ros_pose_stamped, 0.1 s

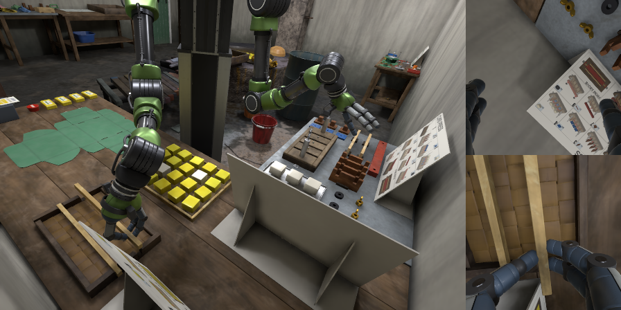R 676 -170 70, -3 -3 -100, -75 66 0, 6, tips 0 -13 144, 12 10 146, -12 10 146. L 416 548 287, 61 56 -56, -77 25 -59, 126, tips 0 75 145, 12 -74 147, -12 -74 147. Base. Camera 1061 21 622, -80 12 -58, 7 99 11
right_pose: {position: {x: 0.6759, y: -0.1703, z: 0.0704}, orientation: {x: 0.410, y: -0.912, z: 0.007, w: 0.020}}
right_gripper: {position: 0.0064}
right_thumb: {thumb_x: 0.0000, thumb_y: -0.0132, thumb_z: 0.1441}
right_index: {index_x: 0.0115, index_y: 0.0102, index_z: 0.1462}
right_middle: {middle_x: -0.0115, middle_y: 0.0105, middle_z: 0.1464}
left_pose: {position: {x: 0.4162, y: 0.5477, z: 0.2869}, orientation: {x: -0.612, y: 0.637, z: -0.010, w: 0.468}}
left_gripper: {position: 0.1261}
left_thumb: {thumb_x: 0.0000, thumb_y: 0.0752, thumb_z: 0.1454}
left_index: {index_x: 0.0115, index_y: -0.0740, index_z: 0.1465}
left_middle: {middle_x: -0.0115, middle_y: -0.0740, middle_z: 0.1466}
base: {forward: 0.0000, left: 0.0000, turn_left: 0.000}

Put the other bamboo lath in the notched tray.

right_pose: {position: {x: 0.6788, y: -0.1714, z: 0.0710}, orientation: {x: 0.410, y: -0.912, z: 0.009, w: 0.018}}
right_gripper: {position: 0.0000}
right_thumb: {thumb_x: 0.0000, thumb_y: 0.0013, thumb_z: 0.1374}
right_index: {index_x: 0.0115, index_y: -0.0018, index_z: 0.1407}
right_middle: {middle_x: -0.0115, middle_y: -0.0024, middle_z: 0.1410}
left_pose: {position: {x: 0.4157, y: 0.5477, z: 0.2870}, orientation: {x: -0.612, y: 0.637, z: -0.010, w: 0.468}}
left_index: {index_x: 0.0115, index_y: -0.0741, index_z: 0.1465}
left_middle: {middle_x: -0.0115, middle_y: -0.0741, middle_z: 0.1465}
base: {forward: -0.0001, left: -0.0001, turn_left: 0.000}
